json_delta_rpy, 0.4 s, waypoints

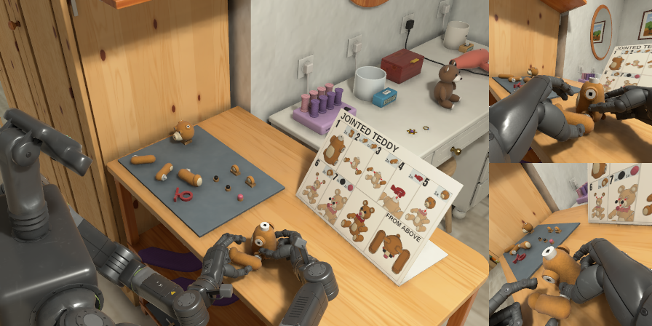R 547 15 46, -48 77 -42, 85 53 2, 25, tips 16 24 124, 13 82 125, 6 45 63, -10 43 56, -22 42 51. L 473 15 44, 87 13 -47, -18 -81 -55, 58, tips 17 -14 125, 24 -87 125, 6 -87 125, -10 -40 66, -22 -39 59. Base. Camera 27 -764 1028, 40 69 -61, 86 -51 -1

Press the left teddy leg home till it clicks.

{"right": {"position": {"x": 4.6, "y": 2.2, "z": -0.8}, "rotation": {"roll": -0.3, "pitch": 0.3, "yaw": 0.1}, "grip": 0.14, "thumb": {"thumb_x": -1.4, "thumb_y": 14.3, "thumb_z": -3.5}, "index": {"index_x": 5.2, "index_y": -28.0, "index_z": -3.6}, "middle": {"middle_x": 0.0, "middle_y": 0.0, "middle_z": -0.1}, "ring": {"ring_x": -0.1, "ring_y": 0.2, "ring_z": -0.4}, "little": {"little_x": 0.7, "little_y": -0.8, "little_z": -0.2}}, "left": {"position": {"x": -14.9, "y": -10.4, "z": -2.9}, "rotation": {"roll": 0.0, "pitch": 0.0, "yaw": 0.2}, "grip": 0.67, "thumb": {"thumb_x": -1.3, "thumb_y": 5.8, "thumb_z": -0.6}, "index": {"index_x": 0.0, "index_y": 0.2, "index_z": 0.0}, "ring": {"ring_x": -0.1, "ring_y": -0.2, "ring_z": -0.7}, "little": {"little_x": 0.3, "little_y": 0.1, "little_z": 0.0}}, "base": {"forward": -0.1, "left": 0.1, "turn_left": 0.0}}
